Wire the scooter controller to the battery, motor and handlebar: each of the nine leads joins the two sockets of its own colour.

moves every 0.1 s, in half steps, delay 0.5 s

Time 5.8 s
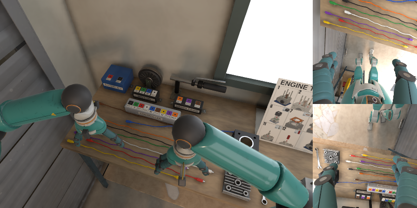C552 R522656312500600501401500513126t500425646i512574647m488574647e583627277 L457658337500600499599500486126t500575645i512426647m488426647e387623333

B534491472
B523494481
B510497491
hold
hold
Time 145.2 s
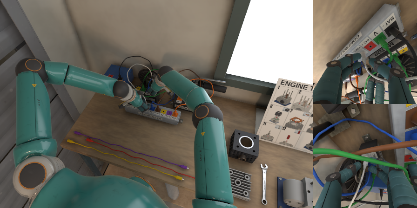C552 R494701432478586545434521428017t500483646i512516646m488517647e538633339 L482703408534586537458479588017t500518645i512484647m488483647e399614372

R523456453483490482500 L460456488493514525500
R524460450478488479500 L455460487490518528500
R522468444477486477500 L451464485489518530500
R522474441477486477500 L448470485490518531500
R526480439478488479500e499464488 L445474484490518531500
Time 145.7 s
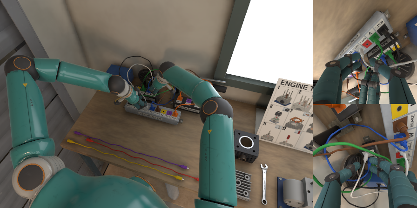C552 R497690425481589541437521425020t500481646i512518647m488518647e543621337 L477693405530589534463478590020t500519645i512482647m488482647e394607367

R525484437478488479500 L443480484490518531500
R523488435479488476500 L441486482490518531500
R522496434477488477500 L441492482490518531500
R522494436477486477500 L441492482491518533500
R521500435477486477500e492480491 L442498479490518531500
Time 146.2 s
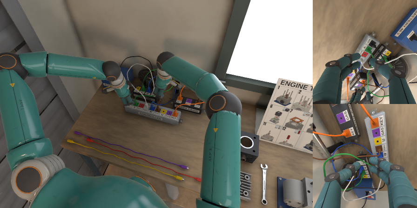C552 R504682409497598521451517415020t500481646i512518647m488518647e544611333 L463683401509597523485479596020t500519645i512482647m488482647e391601363

R521504435479488476500e490480492 L442502479490518531500e501494494
R520506433479488476500e493484493 L441504478490516531500e499500498
R521506435478488479500e494486495 L444506478492518530500e494508502
R521514435477488477500 L442514479490518531500e493512505
R518516434477488477500 L442516479491518533500
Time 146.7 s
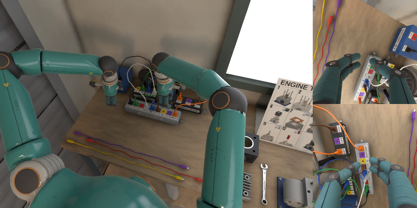C552 R510680391516599502465508407020t500481646i512518647m488518647e544604331 L446681396484598515507486599020t500519645i512482647m488482647e389600361

R518520434477486477500 L444520478493518532500
R519522436480486478500 L446522479492518530500
R517526437480488478500e483504504 L446526479490518531500
R516528438477488477500e476508507 L448530477490516531500
R516532438477488477500e474516511 L449534479490518531500
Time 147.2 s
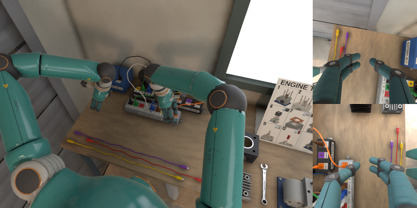C552 R516683372538591486477494403020t500481646i512518647m488518647e542601329 L429683391458590512526499596020t500519645i512482647m488482647e388601361

R517536440479488476500e475522513 L452536480492518530500
R516542443479488476500e471530515 L454542479492518530500
R514544447478488479500e468536517 L458544481490518531500
R513548452478488479500e465546519 L461548483490516528500
R510546462482488481500 L469546487494516526500
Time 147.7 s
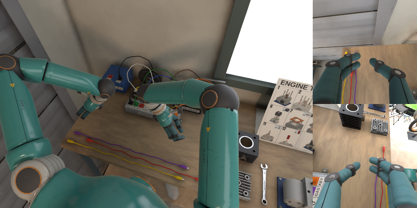C552 R521690354559577475486479403020t500481646i512518647m488518647e537603331 L414690385436576514540517590020t500519645i512482647m488482647e390604364

R507548468484490484500 L475546488493514525500
R506536481488492486500 L485536493494510519500
R504526488492496491500 L492526496495506511500
R501512494495498496500
L500502500
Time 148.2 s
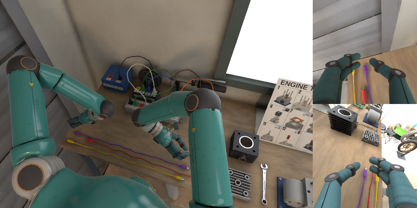C552 R526702340576557469491462408020t500481646i512518647m488518647e528614336 L402702380421557521547536580020t500519645i512482647m488482647e399612371

L500500500500500500500
hold
hold
hold
R500498500
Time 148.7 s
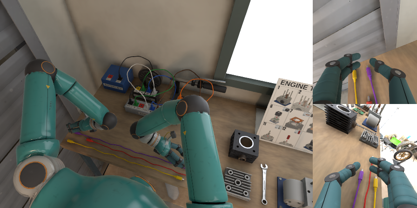C552 R527707337581550469492457410020t500481646i512518647m488518647e525621338 L400707379417550523548543577020t500519645i512482647m488482647e404617374

L501498502
hold
L500500500
hold
R498502501t500501500 L501502497
R493512500t500505498i500497499m500497499 L504512492t500496499i500504499m500504499
R488522496t500502500i500498500m500498500e482518502 L509522489t500498500i500502500m500502500
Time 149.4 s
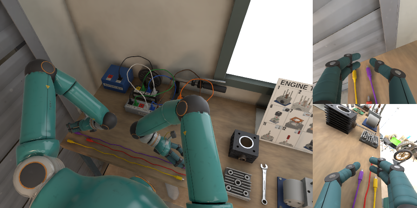C552 R527707337581550469492457410020t500481646i512518647m488518647e525621338 L400707380417550523548543577020t500519645i512482647m488482647e404617374

R487532495t500505498i500497499m500496499e480522502 L509532489t500494498i500505498m500505498
R488536496t500507497i500494498m500494498 L508536490t500501500i500499500m500499500
R492536498503498501500t500499500i500500501m500500501 L504536492t500500501i500500501m500499501
R496532498i500501501m500502501 L502532496503502501500t500502501i500499501
R500526500t500495502 L502526499
R500520500 L500520500500500500500
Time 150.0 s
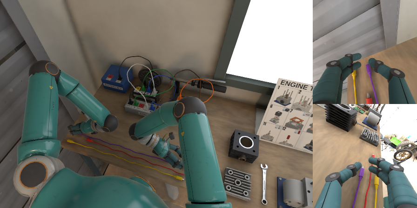C552 R524711337581550469492457410015t500484645i512516646m488516646e522624338 L401711377417550523548543577015t500517645i512484646m488485646e407621376

R500514500 L500514500
Rt500496502
Rt500494503 Lt500504502
Rt500493504 Lt500506503
Rt500498503i500496500m500495500 Lt500501503i500504500m500505500
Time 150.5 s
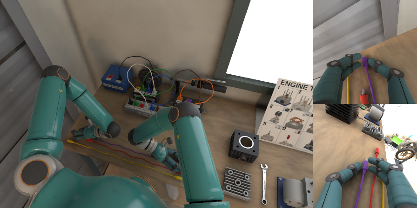C552 R523718337582550470492458410012t500486644i512515646m488516647e520630339 L402718377417549525548542577014t500515644i512484647m488483647e411627378

R498512494t500500502i500495500 L498512494t500500502i500505500m500506499
R498516494t500501502m500494500 L498516494t500499502i500505500m500506500
R499516496t500496502i500495500m500499499 L497516495t500504502i500505500m500502500
R500516493i500495500 L495516493i500505500m500502499
R500518493i500495500 L495518493i500505500
Ri500495500 Lt500505502i500505500
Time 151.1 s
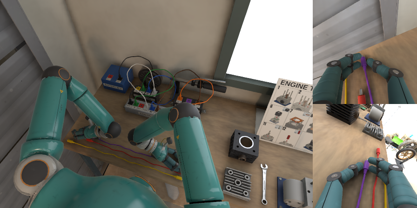C552 R523719337582549471492459409008t500489644i512514647m488515647e520631339 L402718377417549525548542577009t500512644i512486647m488485647e411628378

Rt500505499i500494497m500490497 Lt500494498i500507497m500511496
Rt500514493i500487493m500482493 Lt500484492i500513492m500520492
Rt500522487i500482489m500475489 Lt500477486i500518488m500526488
Lt500479487i500515491
hold
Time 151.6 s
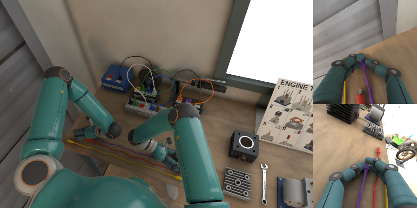C552 R524719337582549471492459409002t500492643i512507647m488516647e520632339 L402719377416548526548542577003t500509643i512493647m488485647e412629378

hold
R495494496t500518489 L503496493498498494500
R494472499505504507500e508462497 L509474496498496489500
R498450508511506512500e522434492 L513452505502494482500
R500440514516510520500t500514492i500491495m500479491 L518444512502492474500t500486493i500508496m500522491
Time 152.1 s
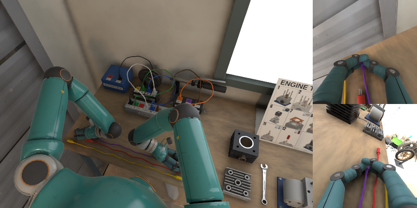C552 R524719337582549470492457410000t500496641i512500643m488516646e520632339 L402719377416548525548543577000t500504641i512500643m488485647e412629378

R502436520520514525500t500508497i500495498m500484494 L524442517501490470500t500492496i500504498m500517493
R505438525521514527500t500504498i500498499m500487495 L528444522500488468500t500495498i500501499m500514495
R508436529521514527500t500505498e564426470 L531444527501488466500i500502499m500513495
R510436529521514527500t500507497i500496498e565430465 L532446529501488466500
R511438534521514527500e569442462 L533448531501488466500
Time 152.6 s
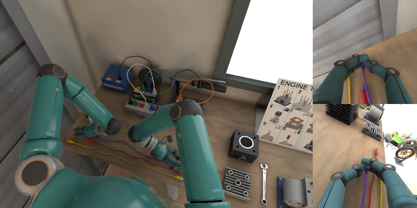C552 R523712338577556470493461408000t500496641i512500643m488515647e525620337 L404712377420556522549539578000t500504641i512500643m488485647e404619374

R514438539521514527500e569450460 L535450534501488466500
R516446537520514525500e566464462 L535456534499488467500
R516444540521514524500e564468459 L538456534499488467500
R516446540521514527500e561474458 L541458535501488466500
R518448541521514527500e561480458 L540462533501488466500
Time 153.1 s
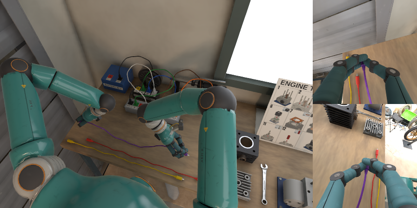C552 R524695346557579475488478403000t500495642i512501644m488515647e544600329 L413697384440578514550523583000t500506642i512499644m488485647e387607364

R518448544523512526500e557484459 L544462535501488466500
R517452546521512527500e552492462 L545466534501488466500
R520454547521514527500 L549470532501488466500
R520454547521514527500 L550472531501488466500
R520456547521514527500 L552474530501488466500
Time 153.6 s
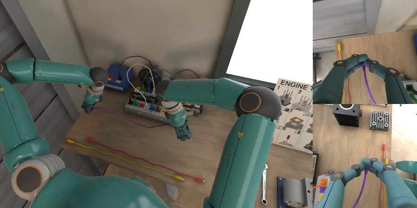C552 R528679357532594486478494403000t500495643i512501644m488515647e561592317 L425685393467594509545508589000t500506642i512499644m488485647e379605359

R522458550521514527500 L554478529501488466500
R522460553524514527500e533506475 L557482526501488466500
R520462554524514527500 L559486525501488466500
R520464554523514526500 L561488521501488466500
R521470556521514527500 L563494517501488466500
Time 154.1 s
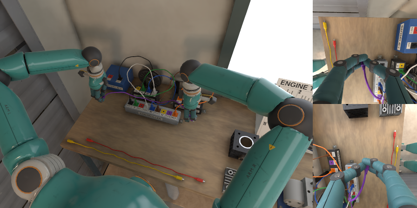C552 R533665370507600504466506406000t500495643i512501644m488515647e574592308 L439676402498600506534495594000t500506642i512499644m488485647e378606358

R522474560521514527500 L565496513501488466500
R521480563523512526500e517522500 L566502511501488466500
R520490571518510519500e501522516 L574506505501492473500e517504515
R518504580512508514500e487528538 L583510501502494482500t500491496i500504498m500514495
R510534581t500509495e475538556 L593516497500496490500t500493497i500503499m500513495
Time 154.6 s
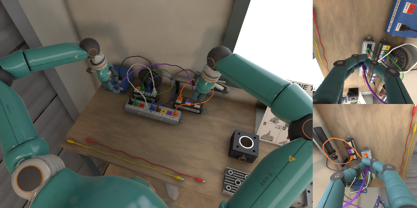C552 R538654385484595526451515414000t500495643i512501644m488515647e582596303 L456672408529596508520486597000t500506642i512499644m488485647e379608360

R501566572e472546558 L596528492
R491586554t500512494i500493496m500484494e479548546 L596534485t500493497m500514495
R488596535t500514493i500491495m500482493e486546536 L592540478
R488604521t500516491i500489494m500480492e493546529 L584550474
R486600515t500511495i500493497m500483494e495544521 L577556474t500492496i500504498
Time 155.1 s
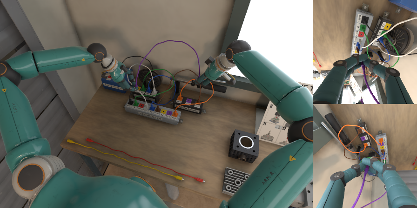C552 R544652405471586542440517422000t500495643i512501644m488515647e582604310 L477673410550586511508482598000t500505642i512499644m488485648e387609365

R488592508t500506497i500496498m500487495e497540517 L561560475
R492580503i500497499e499536513 L544558479
R496564501e500530510 L526554485
R498548501t500508496i500496498e500526507 L510544490
R498522501e499512503 L502520496
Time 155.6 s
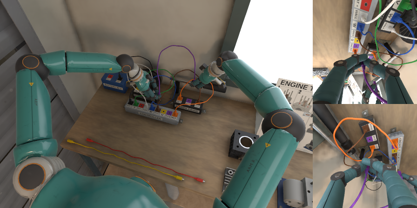C552 R541677416470586542440517422000t500496642i512501644m488515647e578617320 L502684404550586511508483598000t500506643i512499644m488486648e408610372

Re500502500
hold
R502500499
hold
hold
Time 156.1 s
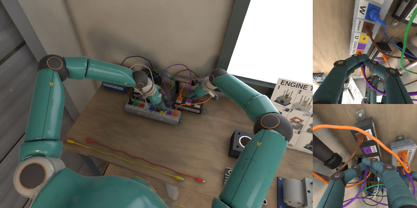C552 R540694417470586542440517422000t500495642i512501644m488515648e577624323 L511698400550586511508483598000t500506643i512499644m488486648e417613374

hold
R503512505498500504500 L499510503499500498500
R504524509496500508500 L497520507496500498500
R502528506497500507500t500507497m500486495 L499526506
R499524503 L501522504
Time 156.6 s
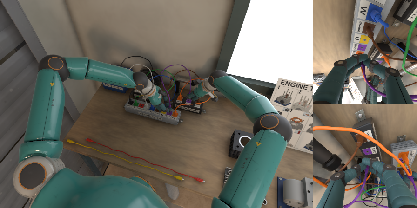C552 R540695417470586542440517422000t500495642i512501644m488515648e577624323 L510698399550586511508483598000t500506643i512499644m488486648e416613374

R500518500 L501518502
R500516500 L500514500
R500516500 L500516500
R500518500 L500516500
R502514499498500501500t500509496i500494497m500485494 L498512501
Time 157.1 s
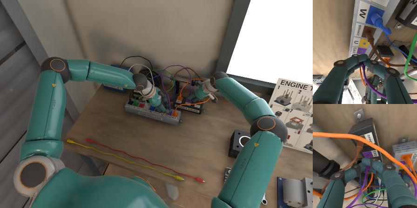C552 R540700418467585540439514422000t500495643i512501644m488515648e577629324 L510703401551585509507485599000t500506643i512499644m488486648e417617376

Rt500512494i500492496m500483493 L498512501498500501500t500490495i500506497m500517493
Rt500514493i500490495m500481492 L498510501t500488494i500508496m500519492
Rt500517491i500488494m500479491 Lt500485492i500510495m500521491
R500508500t500519489i500487493m500476489 Lt500483491i500511494m500523490
Rt500521487i500485492m500474488 Lt500479487i500514492m500526487
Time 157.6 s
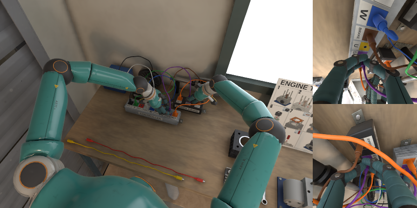C552 R540702418467585541439514422000t500495643i512501644m488515648e577632325 L510705400552585510507484598000t500505642i512499644m488485648e417619376

L496508501
R500510500 L496510501
R500516500 L497514502t500480488
R503524501e495506503 L497518502
R503524501 L497520502
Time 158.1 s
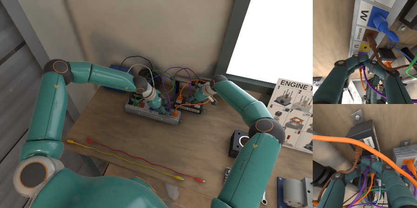C552 R540703418466585540439513422000t500496642i512499644m488515647e577632325 L510705400552585509507485599000t500504642i512500643m488486647e417619376

R503522501
hold
hold
R503510501t500519488i500487492 L497512502m500526488
R503506501t500512493i500494495m500480491 L498506504t500488493i500506496m500520491
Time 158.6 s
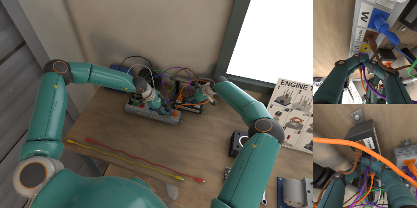C552 R540703418466585541439513422000t500497642i512499644m488515647e577632325 L510706400552585509507485599000t500504642i512501643m488486647e417619376

R501504502t500498500i500507500m500492496 L498504504t500502500i500493501m500507496
R501502502t500487504i500516503m500501499 L499502503t500512503i500484503m500499499
R500496500503500493500t500485504i500516503m500501499 L500496500504500502500t500514504i500484504m500498500
R497488499505500489500t500485504m500501499 L502486496508500504500t500513504i500488503m500497500
R495480496505500489500t500490502 L505480494509500506500t500506502
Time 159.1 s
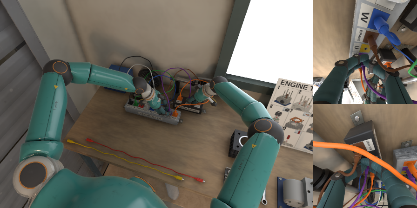C552 R540704418466585540439513422000t500496642i512499644m488515647e577632325 L510706400552585509508485599000t500504642i512501643m488486647e417619376

R495482496505500489500t500494501 L505482494508500504500t500501500m500499500
R498490497t500499500 L502490496505500504500
Rt500503499
Rt500504499 Lt500499500
L500502500
